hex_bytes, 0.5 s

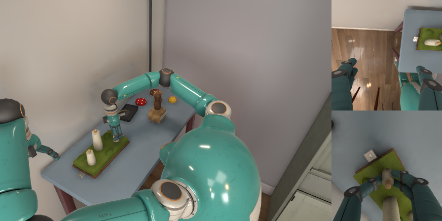R -219 797 827, 2 100 1, 54 -1 -84, 17, tips 0 -17 145, 12 17 147, -12 17 146. L -371 586 430, -1 100 1, 48 0 88, 126, tips 0 75 145, 12 -74 147, -12 -74 147. Base. Camera 865, 3 61 80, 100 -5 0

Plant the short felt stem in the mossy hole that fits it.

8038017E5800800800D138007028518008E083F8008C583E800800800800800800000800800800800800800800800800800800800
